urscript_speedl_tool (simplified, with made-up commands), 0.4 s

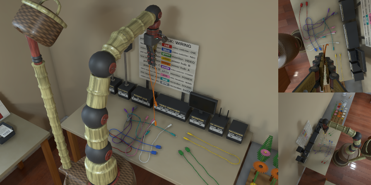R 64 824 1291, 1 100 -1, 67 0 74, 2. Base. Camera 2271, -1 63 78, 100 1 0

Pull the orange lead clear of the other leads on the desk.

speedl(in_tool([0.254, 0.008, -0.037, 0.00, 0.01, -0.11]), a=5)
rq_move(255)
set_base([0.000, 0.000, 0.000])
